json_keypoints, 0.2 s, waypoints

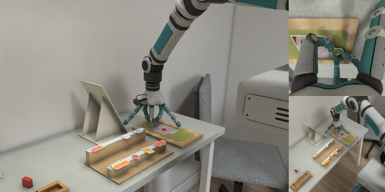R 678 -180 21, -2 -1 -100, 60 -80 0, 32, tips 0 -25 132, 110 -36 132, 14 19 133, -14 19 132, -110 -36 132. Base. Camera -10 630 451, 65 -71 -28, -74 -68 2
{"arm": {"points": [680.3, -178.9, 141.3, 662.2, -159.4, 21.4, 693.5, -201.3, 21.2], "thumb": [0.0, -25.3, 132.1], "index": [110.3, -35.9, 131.6], "middle": [13.8, 18.9, 132.7], "ring": [-14.2, 19.2, 132.2], "little": [-110.0, -35.7, 131.8]}, "base": [0.0, 0.0, 0.000]}

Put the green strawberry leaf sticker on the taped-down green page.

{"arm": {"points": [681.1, -178.0, 138.1, 663.9, -159.3, 18.1, 694.2, -199.8, 18.1], "thumb": [0.0, -23.2, 131.1], "index": [109.9, -35.6, 132.4], "middle": [14.2, 16.0, 131.7], "ring": [-14.4, 18.6, 132.0], "little": [-111.0, -35.9, 130.9]}, "base": [0.3, -0.3, 0.000]}
